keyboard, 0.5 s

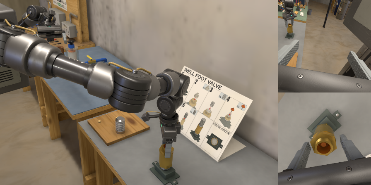R 116 689 811, 0 100 0, -4 0 100, 67. L -402 411 1230, 35 22 -91, -93 -4 -36, 110. Camera 1601, 1 48 88, 100 -2 0

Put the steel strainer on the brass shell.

R> a2 r27 w3 q3
